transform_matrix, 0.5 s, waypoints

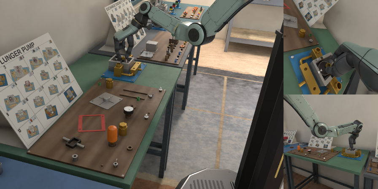R 582 -369 886, 0 0 -100, 97 25 0, 6, tips 20 38 149, 21 73 150, 8 54 76, -13 52 68. Base. Camera 496 1088 1458, -1 -88 -48, -100 -1 6
matrix: -0.250 0.968 0.001 0.582 0.968 0.250 -0.003 -0.369 -0.003 0.000 -1.000 0.886; gripper: 0.006; thumb: 0.020 0.038 0.149; index: 0.021 0.073 0.150; middle: 0.008 0.054 0.076; ring: -0.013 0.052 0.068
base: 0.000 0.000 0.000

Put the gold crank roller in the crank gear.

matrix: -0.250 0.968 0.001 0.582 0.968 0.250 -0.003 -0.370 -0.003 0.000 -1.000 0.879; gripper: 0.000; thumb: 0.021 0.051 0.145; index: 0.023 0.060 0.145
